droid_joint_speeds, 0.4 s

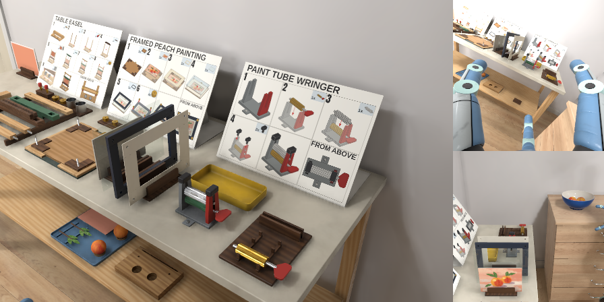R joints 84 50 138 68 89 -93, 207 -178 169, 88 46 -7, 45 -88 -14, 142, tips 0 -82 147, 71 41 147, -71 41 147. Torso joints 281. Base. Camera 204 -669 697, 55 65 -52, 77 -64 0

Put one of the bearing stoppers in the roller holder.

[0.04, 0.00, 0.01, -0.04, 0.00, -0.02, 0.00, 0.000, 0.000, 0.000, 0.000, 0.000, 0.000, 0.000, 0.000, 0.000, 0.000, 0.216, -0.043, -0.008]
